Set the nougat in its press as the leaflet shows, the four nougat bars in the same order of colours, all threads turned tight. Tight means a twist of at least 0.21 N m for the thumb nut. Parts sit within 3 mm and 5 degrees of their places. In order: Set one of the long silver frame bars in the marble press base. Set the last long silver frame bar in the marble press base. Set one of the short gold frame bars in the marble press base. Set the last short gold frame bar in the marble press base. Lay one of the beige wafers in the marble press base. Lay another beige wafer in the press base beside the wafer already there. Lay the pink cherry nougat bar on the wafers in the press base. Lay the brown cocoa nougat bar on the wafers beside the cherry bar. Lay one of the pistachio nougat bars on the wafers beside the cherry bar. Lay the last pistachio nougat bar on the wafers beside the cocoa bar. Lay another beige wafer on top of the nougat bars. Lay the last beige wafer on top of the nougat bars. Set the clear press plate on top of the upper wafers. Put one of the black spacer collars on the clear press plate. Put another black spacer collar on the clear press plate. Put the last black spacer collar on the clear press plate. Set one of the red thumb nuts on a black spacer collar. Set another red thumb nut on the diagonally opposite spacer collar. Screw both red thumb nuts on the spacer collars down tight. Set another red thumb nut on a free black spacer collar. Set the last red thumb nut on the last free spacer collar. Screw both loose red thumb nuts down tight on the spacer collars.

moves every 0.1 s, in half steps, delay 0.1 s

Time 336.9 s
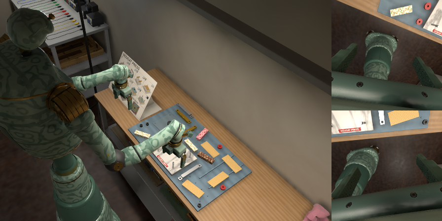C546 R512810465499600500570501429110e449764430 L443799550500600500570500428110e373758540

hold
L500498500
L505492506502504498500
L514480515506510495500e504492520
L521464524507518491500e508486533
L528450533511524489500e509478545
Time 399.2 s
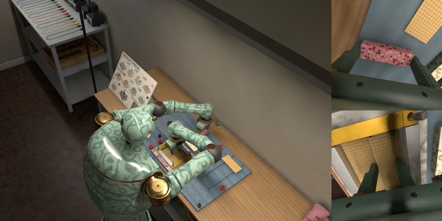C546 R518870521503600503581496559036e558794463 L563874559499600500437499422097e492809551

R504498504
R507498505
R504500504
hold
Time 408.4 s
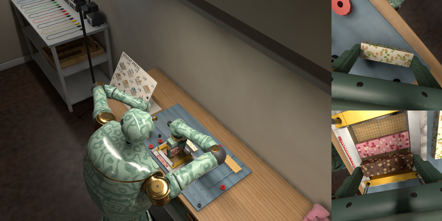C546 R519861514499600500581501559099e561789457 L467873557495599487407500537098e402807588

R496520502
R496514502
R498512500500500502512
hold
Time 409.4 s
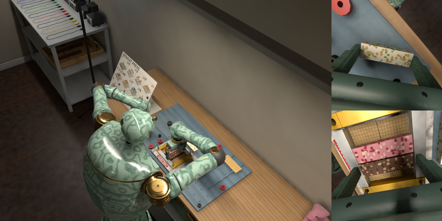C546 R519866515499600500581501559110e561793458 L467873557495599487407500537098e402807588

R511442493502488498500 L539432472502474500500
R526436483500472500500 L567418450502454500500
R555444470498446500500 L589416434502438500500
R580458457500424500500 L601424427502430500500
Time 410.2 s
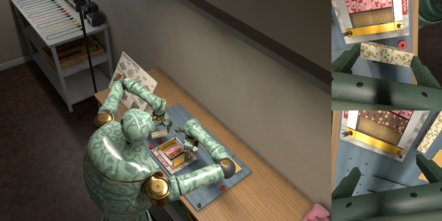C546 R539850504499600500524500597110e570792438 L497848536504599489406500467098e440793589

R542554477500456500500 L548544464498464498500
R517548488500480500500 L520548484498484496500
R502526498500494498500 L504532498498494496500
hold
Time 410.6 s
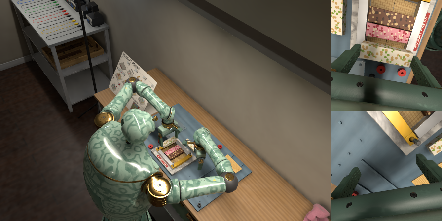C546 R549860498498600500490500599110e572803430 L509855527508599489419500442098e454795585

R500500500 L498502500500500500500
R500500498
hold
hold
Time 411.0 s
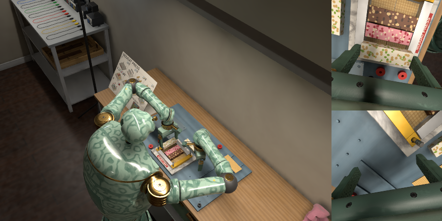C546 R549861498499600500489500599110e572804430 L509857527508599489419500441098e454797585

L500510500
L500520502
L500524502
L500522500
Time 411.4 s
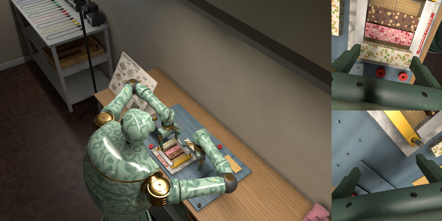C546 R549861498499600500489500599110e572804430 L509859528508599489419500441098e454798585

L502512496
L503504494
L502502496
L500506498
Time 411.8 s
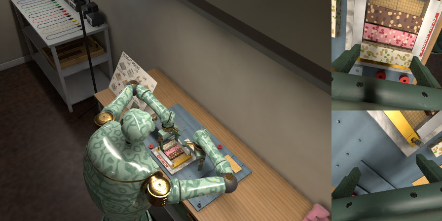C546 R549861498499600500489500599110e572804430 L509862527508599489419500441098e454800585

L498512500
L500516500
L500516500
L500512498500500500512
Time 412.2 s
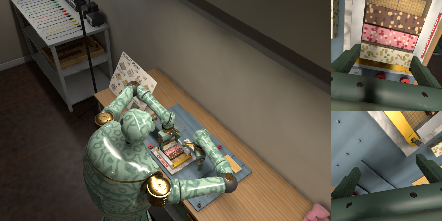C546 R549861498499600500489500599110e572804430 L509865527508599488419500441098e455802585

L498506498
hold
hold
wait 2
R498478502500498500500 L500480500
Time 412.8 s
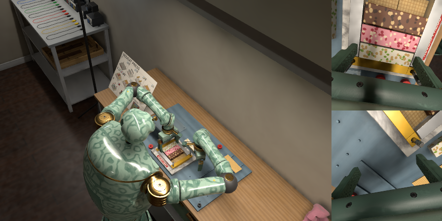C546 R549861498499600500489500599110e572804430 L509866527508599488419500441110e455803585

R497458510500496500500 L498456500502500500460
R494450535500488500500 L494428501502500502460
R491462561500476500500 L484416502502500504477
R486492594500464500500 L457438511509500507500
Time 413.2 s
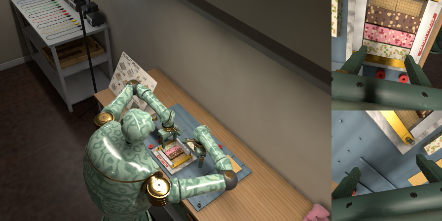C546 R549855502499600500485500599110e572800433 L509858527508599489419500441070e454797585

R481526617500458500500 L434474517515502510500
R479552621500456498500 L432504520515502510500
R480562609502460498500 L447514514511502509500
R485554580502470500500 L470512505
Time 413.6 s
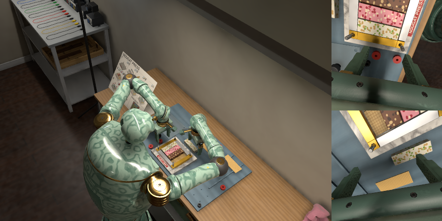C546 R546856521499600499461500592110e564805454 L500850529503600497419500442066e450788586

R492538551502480500500
R497518525504490498500
R499506508
R500502500502500500500
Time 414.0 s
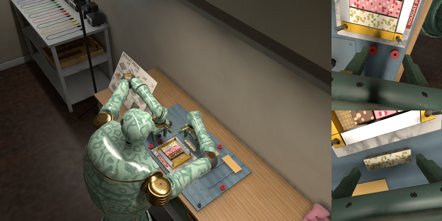C546 R543866536499600499444500583110e555812465 L494852531500600500419500442066e449788586

hold
hold
R500514500
R500528500
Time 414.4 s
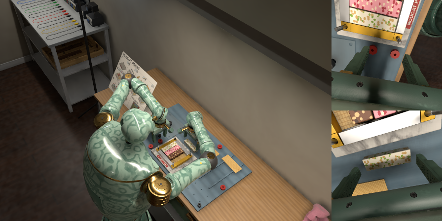C546 R543867536499600500443500582110e555812465 L494852531500600500419500442066e449788586

R500532500 L500500500
R500524500
R498512500
hold
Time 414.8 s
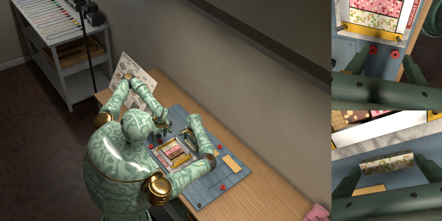C546 R543872536499600500444500583110e554816465 L494852531500600500418500442066e449788586

R500500498
R500500498500498500497
hold
R500498500500500500497
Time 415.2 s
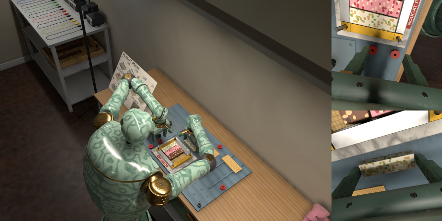C546 R543873536499600500443500582107e554816465 L494852531500600500419500442066e449788586

hold
R500498500500500500497
hold
R498500498500500500497
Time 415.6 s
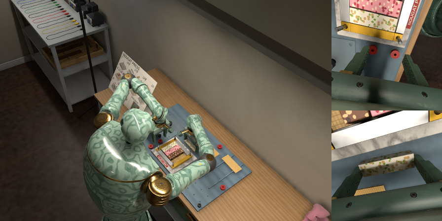C546 R543873536499600500443500582102e554816465 L494852531500600500419500442066e449788586

hold
hold
R500498500500500500497
hold
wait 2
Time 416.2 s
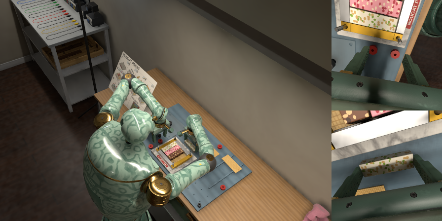C546 R543873536499600500443500582099e554816465 L494852531500600500419500442066e449788586

R498480498
R498454498500502500500
R495416490502514500500
R488394479500530500500
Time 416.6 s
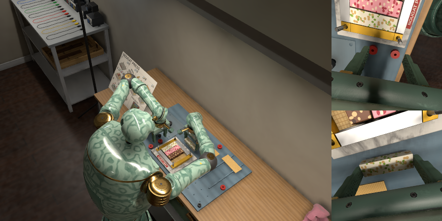C546 R543867536499600500444500583099e555813465 L494852531500600500419500442066e449788586

R476400462500556500500
R464424448500580500500
R459452440498592502500
R459476438498594502500
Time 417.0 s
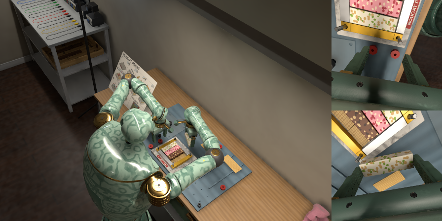C546 R537848528500600501486499599099e560798460 L494852531500600500419500442066e449788586

R459496438498594502500
R459510438498594502500
R459524438498592502500
R462534444498584500500
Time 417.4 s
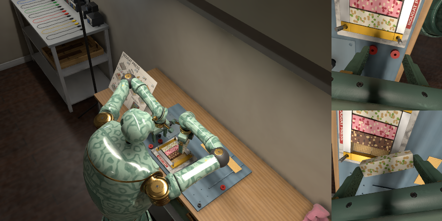C546 R529848515499600501551500586099e564787452 L494852531500600500419500442066e449788586

R471538459498562500500
R483536476500536502500
R491524489500516502500
hold
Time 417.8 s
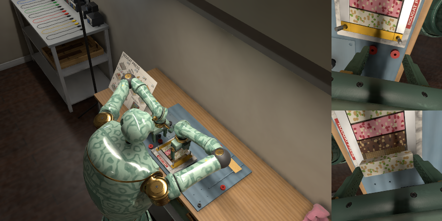C546 R524856508499600500580500560099e564784449 L494852531500600500419500442066e449788586

hold
hold
R498510498
R498520498
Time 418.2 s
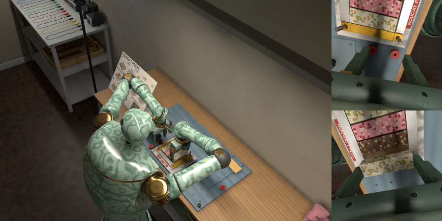C546 R524857508499600500580501559099e565785450 L494852531500600500419500442066e449788586

R498524498
R500520500
R498512502
R496504504
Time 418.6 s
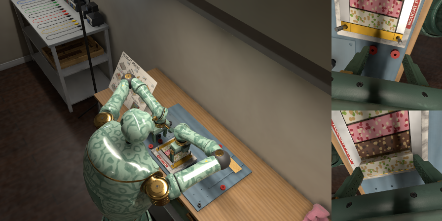C546 R524862508499600500580501560099e565788450 L494852531500600500419500442066e449788586

R496502502
R496506500
R498512500
R500516500
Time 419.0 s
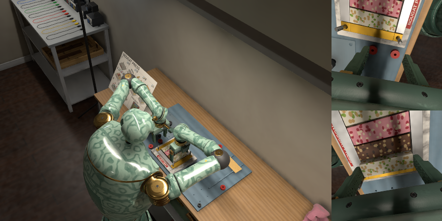C546 R523863508499600500580501560099e564789451 L494852531500600500419500442066e449788586

R500516500
R498512498500500500512
hold
hold
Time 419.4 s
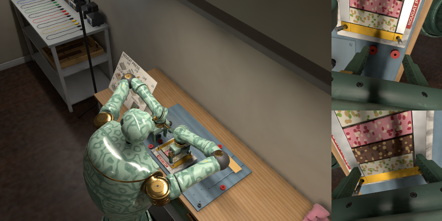C546 R523866508499600500580501559110e565791452 L494852531500600500419500442066e449788586

R500500500
hold
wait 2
R500476500
R502454500500500500460 L502498500
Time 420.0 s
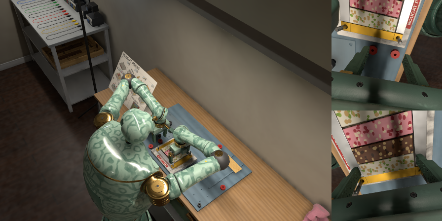C546 R523866508499600500580501560110e565791452 L494852531500600500419500442066e449788586

R504438500500500500460 L518498500
R514440496500500500468 L540500500498500498500
R554460494 L576506498
R596482493500502500500 L608512498496500496500
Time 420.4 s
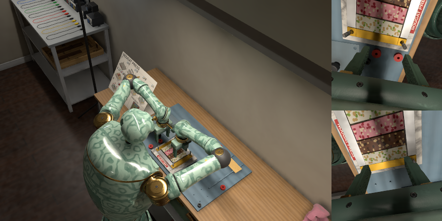C546 R526854508499600500580500560067e564784449 L500852531500600499419499442066e451788585

R628502492 L631518498495500494500
R640514491500504500500 L635520499495500494500
R642520490 L635522499495500494500
R642524490500502498500 L633524499493500495500
